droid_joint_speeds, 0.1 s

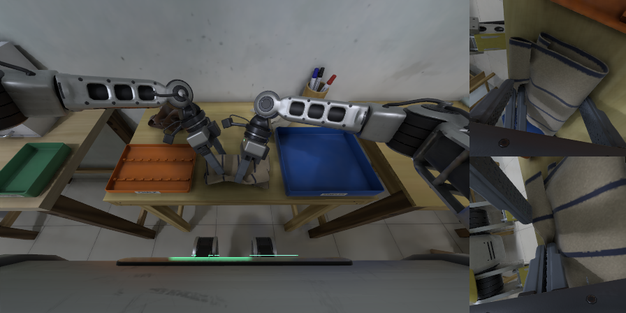R joints 68 27 -88 94 113 -79 -22, 310 -11 35, -58 35 -74, 79 -1 -62, 2. L joints 84 34 -106 97 -59 61 145, 362 41 43, -38 -45 -81, 91 0 -42, 85. Torso joints 330. Base. Head 0 56. Camera 111 0 441, 56 0 -83, 0 -100 0

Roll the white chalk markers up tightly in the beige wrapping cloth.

[0.00, 0.00, 0.00, 0.00, 0.00, 0.00, 0.00, 1.00, 0.00, -0.03, 0.01, -0.03, 0.01, 0.01, 0.00, 0.26, 0.000, 0.000, 0.000, 0.00, 0.00, 0.00]
